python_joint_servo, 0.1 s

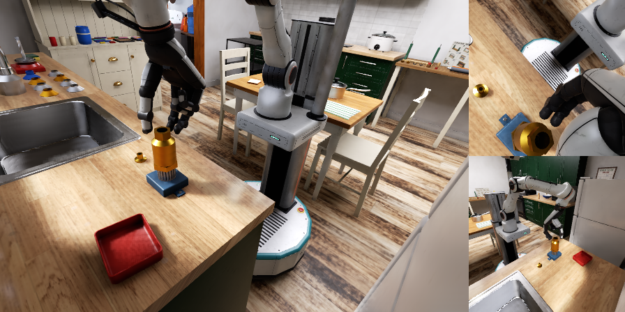R joints -8 32 66 -43 120 133, 664 62 183, 36 9 -93, -90 -22 -37, 69, tips 22 23 176, 33 114 178, 9 114 177, -14 57 92, -30 56 83. Torso joints 534. Base. Camera 946 528 449, -65 -53 -55, -67 74 7
arm.servo_j([-0.140, 0.560, 1.149, -0.742, 2.102, 2.325])
arm.gripper.move(0.069)
arm.move_thumb(0.022, 0.023, 0.176)
arm.move_index(0.033, 0.114, 0.178)
arm.move_middle(0.009, 0.114, 0.177)
arm.move_ring(-0.014, 0.057, 0.092)
arm.move_little(-0.030, 0.056, 0.083)
torso.move(0.534)
base.move(0.000, 0.000, 0.000)

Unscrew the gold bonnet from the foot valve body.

arm.servo_j([-0.139, 0.565, 1.214, -0.683, 1.996, 2.383])
arm.gripper.move(0.068)
arm.move_thumb(0.022, 0.020, 0.177)
arm.move_index(0.033, 0.113, 0.178)
arm.move_middle(0.009, 0.113, 0.178)
arm.move_ring(-0.014, 0.057, 0.094)
arm.move_little(-0.030, 0.056, 0.084)
